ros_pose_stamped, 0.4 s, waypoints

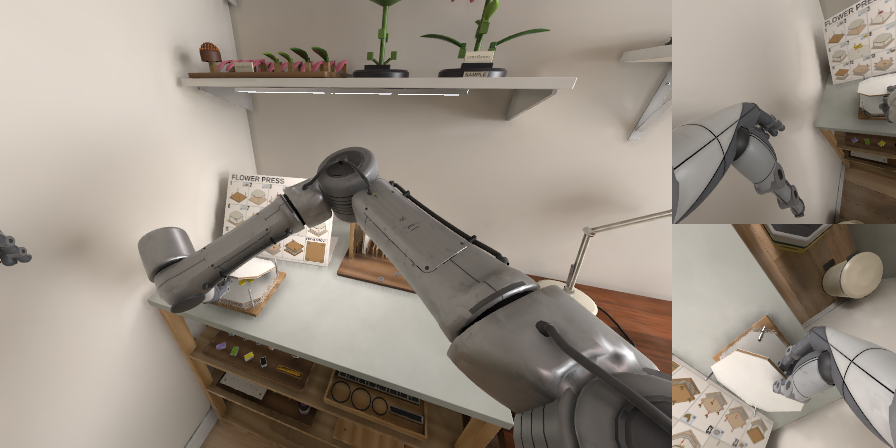R 698 5 119, 83 -40 -39, -30 26 -92, 1, tips 17 41 135, 26 59 135, 6 59 134, -12 47 60. L 602 300 305, 0 0 -100, -100 0 0, 104, tips 9 10 133, 25 -112 135, 6 -113 135, -11 -113 131. Base. Head -27 30. Camera 137 -39 558, 77 -39 -51, -45 -89 0
right_pose: {position: {x: 0.6983, y: 0.0051, z: 0.1191}, orientation: {x: -0.405, y: 0.728, z: -0.451, w: 0.319}}
right_gripper: {position: 0.0012}
right_thumb: {thumb_x: 0.0170, thumb_y: 0.0414, thumb_z: 0.1347}
right_index: {index_x: 0.0258, index_y: 0.0588, index_z: 0.1347}
right_middle: {middle_x: 0.0063, middle_y: 0.0587, middle_z: 0.1342}
right_ring: {ring_x: -0.0116, ring_y: 0.0471, ring_z: 0.0600}
left_pose: {position: {x: 0.6023, y: 0.2998, z: 0.3053}, orientation: {x: 0.707, y: -0.707, z: -0.001, w: 0.000}}
left_gripper: {position: 0.1037}
left_thumb: {thumb_x: 0.0088, thumb_y: 0.0099, thumb_z: 0.1331}
left_index: {index_x: 0.0249, index_y: -0.1125, index_z: 0.1348}
left_middle: {middle_x: 0.0065, middle_y: -0.1126, middle_z: 0.1353}
left_ring: {ring_x: -0.0114, ring_y: -0.1133, ring_z: 0.1313}
base: {forward: 0.0000, left: 0.0000, turn_left: 0.000}
head: {pan: -0.467, tilt: 0.528}

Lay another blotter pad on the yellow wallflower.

right_pose: {position: {x: 0.6968, y: 0.0057, z: 0.0844}, orientation: {x: -0.397, y: 0.699, z: -0.493, w: 0.332}}
right_gripper: {position: 0.0000}
right_thumb: {thumb_x: 0.0160, thumb_y: 0.0584, thumb_z: 0.1287}
right_index: {index_x: 0.0245, index_y: 0.0533, index_z: 0.1327}
right_middle: {middle_x: 0.0060, middle_y: 0.0536, middle_z: 0.1321}
left_pose: {position: {x: 0.6023, y: 0.3001, z: 0.3052}, orientation: {x: 0.707, y: -0.707, z: -0.002, w: 0.000}}
